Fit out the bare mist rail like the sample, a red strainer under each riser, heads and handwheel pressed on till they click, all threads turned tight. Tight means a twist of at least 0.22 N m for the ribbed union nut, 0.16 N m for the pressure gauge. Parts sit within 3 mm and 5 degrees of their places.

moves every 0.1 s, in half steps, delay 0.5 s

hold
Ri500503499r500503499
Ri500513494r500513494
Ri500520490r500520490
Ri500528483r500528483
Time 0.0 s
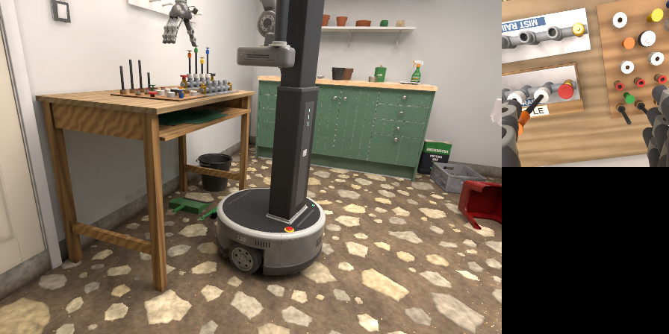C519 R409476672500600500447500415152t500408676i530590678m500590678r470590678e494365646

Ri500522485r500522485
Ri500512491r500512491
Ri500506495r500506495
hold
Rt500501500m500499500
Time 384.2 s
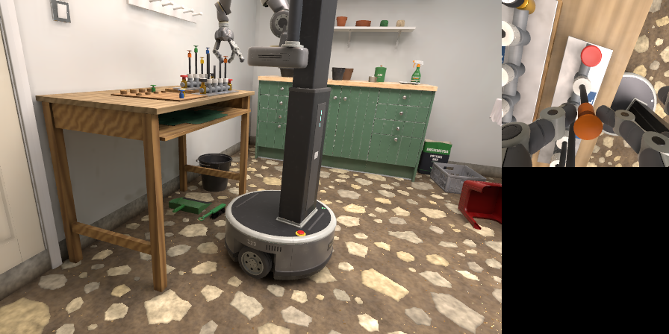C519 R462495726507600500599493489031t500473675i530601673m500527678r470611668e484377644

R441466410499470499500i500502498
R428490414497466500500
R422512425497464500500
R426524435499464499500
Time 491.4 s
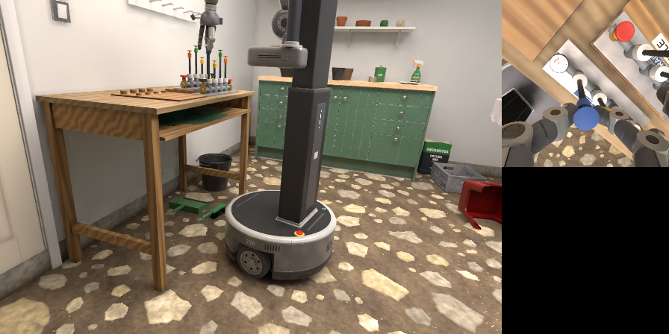C519 R443483676494600508465491593013t500480675i530595676m500516677r470595676e520361630

R500524500t500531484i500499500m500455472
R500522500m500455472
R500524500
hold
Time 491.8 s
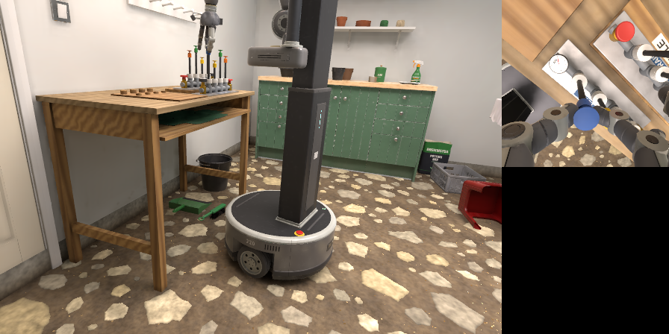C519 R443484676494599508465490593011t500481674i530596676m500516676r470595676e519361630

hold
R500508500
R500496500
R500494500
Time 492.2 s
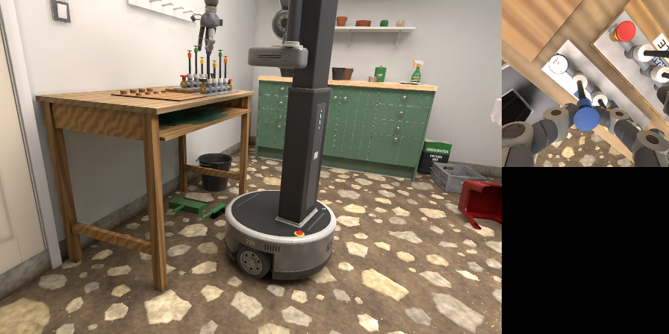C519 R443485676493599508465490593011t500481674i530595676m500516675r470595676e519361630

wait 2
Rt500517493m500475488
Rt500501500m500499500
Rt500499500m500501500
Rt500498500m500502500
Rt500497499m500503499
Rt500492500i500508496m500508500r500509496
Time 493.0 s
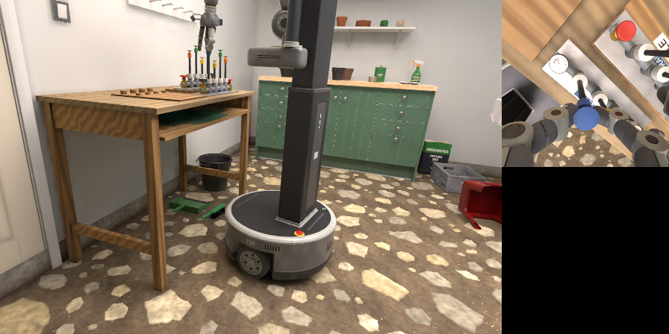C519 R443484676494600508465491593011t500481674i530595676m500515676r470595676e519361630

Rt500485500i500519490m500515500r500519490
Rt500487501i500520488m500516501r500520488
Rt500492501i500519488m500509501r500516489
Ri500513490m500502501r500512490
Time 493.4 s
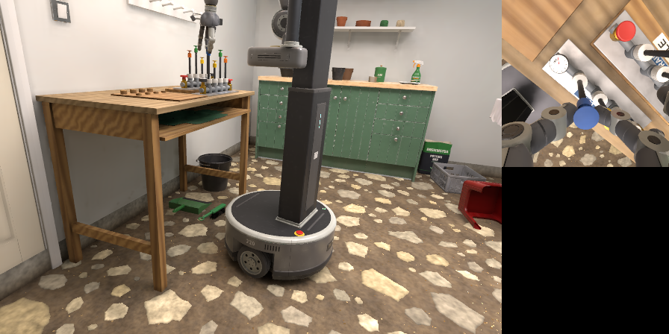C519 R443484676494600508465491593018t500478675i530595676m500519677r470595676e520361630

R501490501r500509493
R503472500i500504496r500506495
R510450490i500502498
R522428474i500502499r500501499
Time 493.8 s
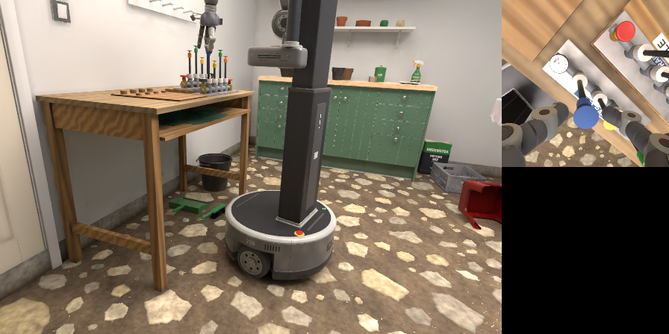C519 R443484676494600508465491593046t500465675i530615664m500534677r470615665e520361630

R538418459
R550424445
R549442447
R537462460
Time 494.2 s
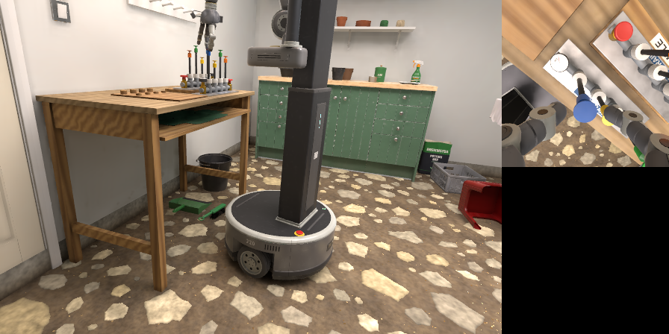C519 R444478675494600508465491593046t500464676i530623658m500533678r470624657e525361630

R519480477
R507494490
hold
R500500500
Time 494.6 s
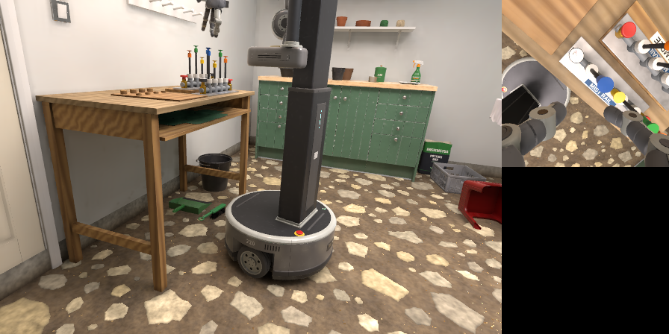C519 R454462665493599508465490593046t500464676i530625657m500533678r470624657e546360628

hold
hold
hold
hold
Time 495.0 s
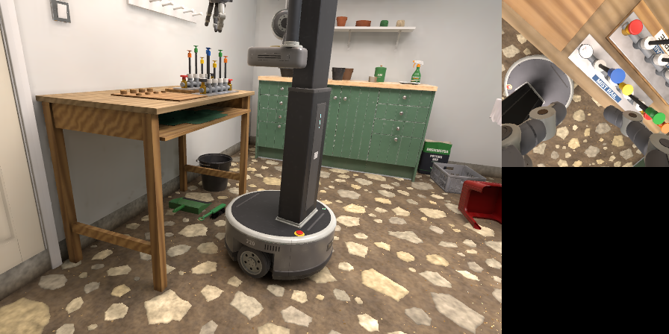C519 R456459662494599508465490593046t500464676i530625657m500533678r470624657e550361627

hold
hold
hold
hold
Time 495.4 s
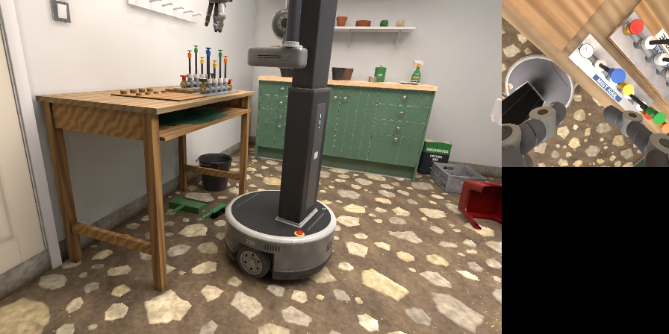C519 R456459662494600508465491593046t500464676i530625657m500533678r470624657e550361627

hold
hold
hold
hold
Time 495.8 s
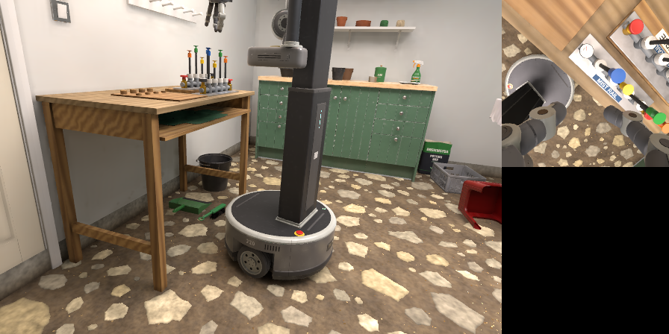C519 R456459662494600508465491593046t500464676i530625657m500533678r470624657e550361627

done
